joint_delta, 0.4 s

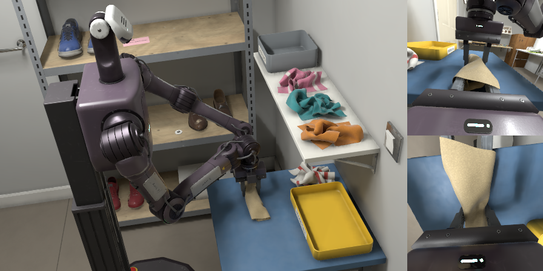R joints 14 -5 -36 87 22 -101 105, 463 -3 15, 1 -1 -100, 100 -1 1, 44. L joints 40 23 -63 34 -75 64 160, 464 69 18, -2 -100 0, -100 2 1, 40. Torso joints 762. Base. Camera 240 -1318 1207, 4 82 -57, 99 -12 -9

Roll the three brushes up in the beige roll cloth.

R498498505502499501496492 L500501497503500502497489 B500500500
